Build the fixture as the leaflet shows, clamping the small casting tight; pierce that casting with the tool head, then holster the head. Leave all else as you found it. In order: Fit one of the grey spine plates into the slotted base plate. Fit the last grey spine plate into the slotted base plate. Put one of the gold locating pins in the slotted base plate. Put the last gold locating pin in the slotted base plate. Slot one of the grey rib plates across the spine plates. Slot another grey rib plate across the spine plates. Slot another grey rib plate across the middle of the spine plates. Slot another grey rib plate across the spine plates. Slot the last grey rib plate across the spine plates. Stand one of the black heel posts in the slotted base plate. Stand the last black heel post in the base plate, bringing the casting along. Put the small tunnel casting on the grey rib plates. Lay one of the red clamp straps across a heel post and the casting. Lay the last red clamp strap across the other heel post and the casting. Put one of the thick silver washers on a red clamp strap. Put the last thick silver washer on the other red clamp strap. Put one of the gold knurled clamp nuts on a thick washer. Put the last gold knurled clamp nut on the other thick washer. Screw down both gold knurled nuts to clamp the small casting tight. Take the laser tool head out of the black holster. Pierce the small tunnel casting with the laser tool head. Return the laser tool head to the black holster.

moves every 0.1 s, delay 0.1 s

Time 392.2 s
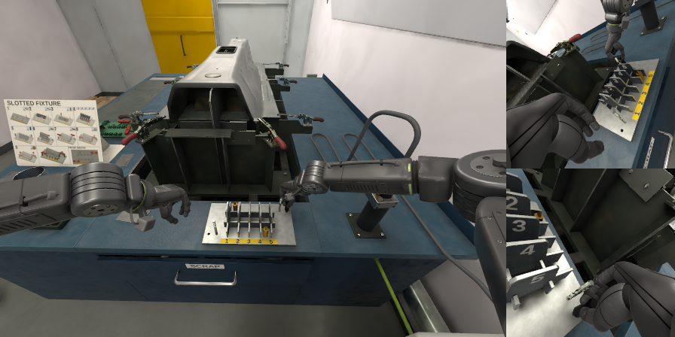C540 R530631360500599489459510591005t511530603i519543604m504551605r492536547l482535543e592552301 L455599324500600500450500414013t512474604i519447606m505448606r492467555l482468550e377548266 E500540

R501497499
R501494499
hold
Rt501514495i499499500m500485492
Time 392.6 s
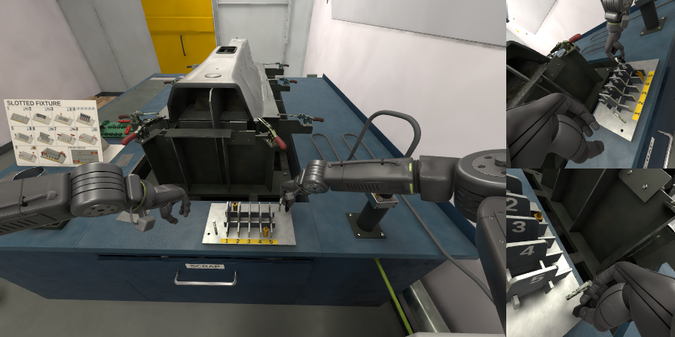C540 R530630360500599489459510591005t511529603i519543604m504551605r492536547l482535543e593551300 L455599324500600500450500414013t512474604i519447606m505448606r492467555l482468550e377548266 E500540

hold
hold
R500499499m499486493
R500499500499501500500
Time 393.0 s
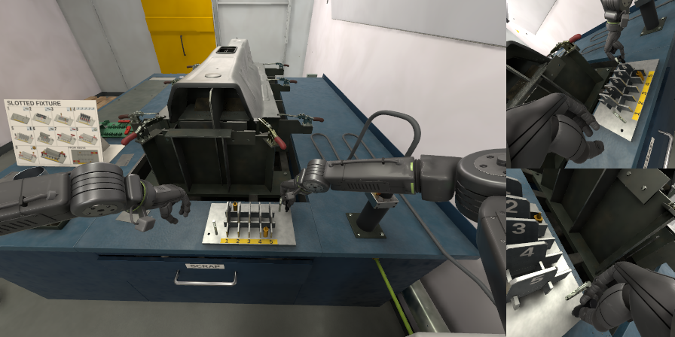C540 R530630360500599489459510591005t511529603i519543604m506551605r492536547l482535543e593551300 L455599324500600500450500414013t512474604i519447606m505448606r492467555l482468550e377548266 E500540

R500500500
R500502500
R501504500499500500500
R501505500
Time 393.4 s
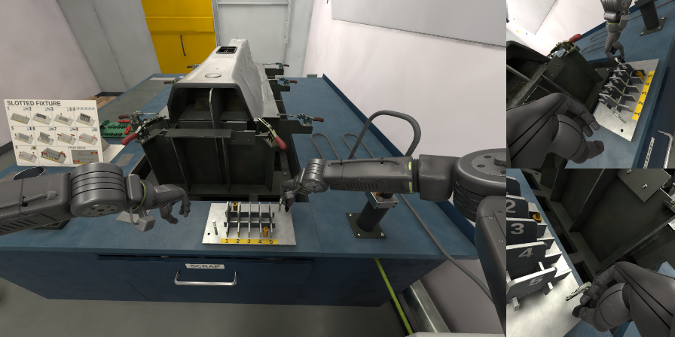C540 R530631360500599488460511591005t511529603i519543604m505551605r492536547l482535543e592551301 L455599324500600500450500414013t512474604i519447606m505448606r492467555l482468550e378548266 E500540

R501506500
R500506499
R500499499
hold
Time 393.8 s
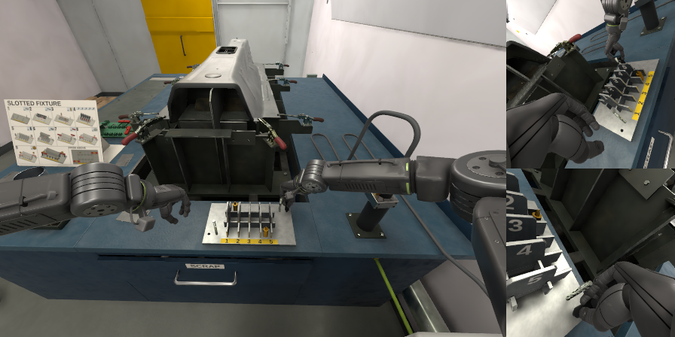C540 R530632361500599487460512591005t511529603i519542604m505551605r492536547l482535543e592552301 L455599324500600500450500414013t512474604i519447606m505448606r492467555l482468550e378548267 E500540

hold
hold
hold
hold
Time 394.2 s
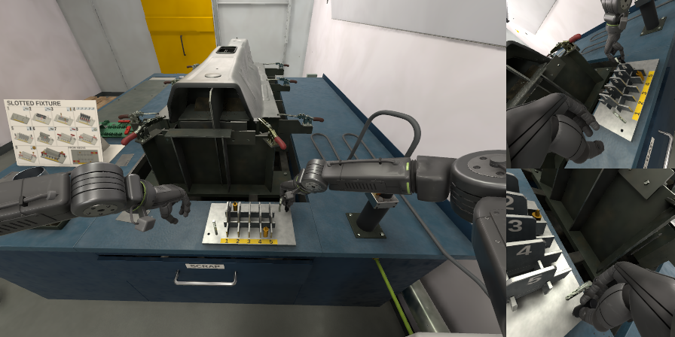C540 R530632360500599487460512591005t511529603i519543604m505551605r492536547l482535543e592552301 L455599324500600500450500414013t512474604i519447606m505448606r492467555l482468550e377548266 E500540

R500499498
R501496497500500501500
R501493497t502514495
R501493497
hold
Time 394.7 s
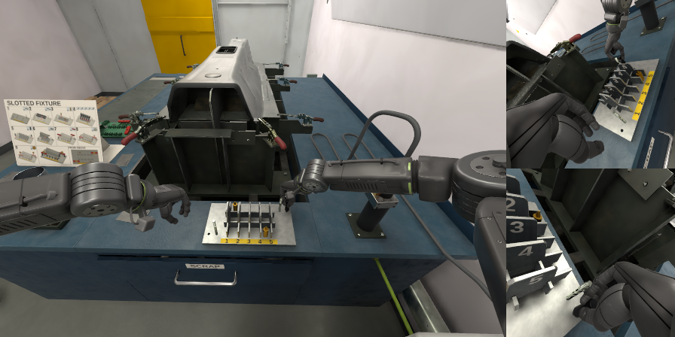C540 R530630360499599487460512591005t511529603i519543604m505551605r492536547l482535543e593551300 L455599324500600500450500414013t512474604i519447606m505448606r492467555l482468550e377548266 E500540

hold
hold
hold
R499500500t502514495i501500500m499485492
R498501500
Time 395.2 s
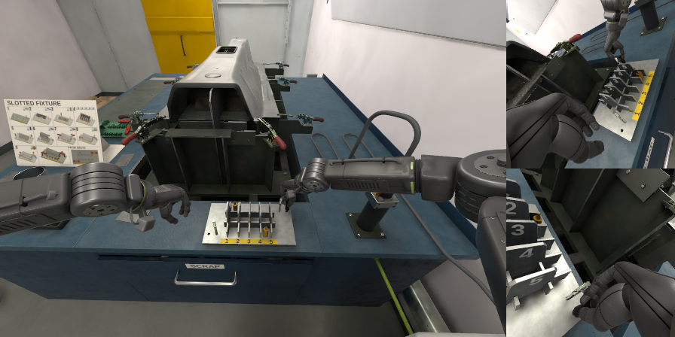C540 R530630360499599487460512591005t512529604i519543604m505551605r492536547l482535543e593551300 L455599324500600500450500414013t512474604i519447606m505448606r492467555l482468550e377548266 E500540

R498503500
R499505500
R500506500
R501506499
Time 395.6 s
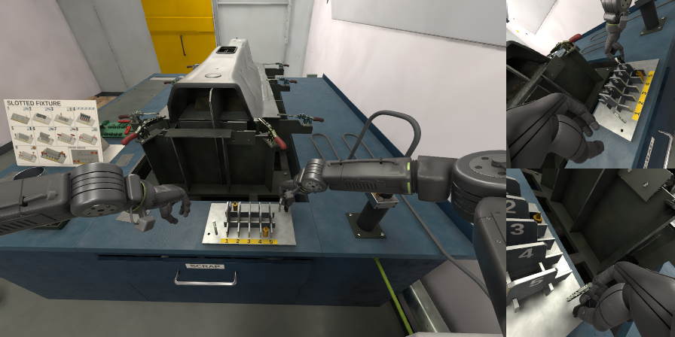C540 R530631360499599487460512591005t513529604i520543604m505550604r492536547l482535543e592552301 L455599324500600500450500414013t512474604i519447606m505448606r492467555l482468550e378548266 E500540

R501506498
R500499499
hold
hold
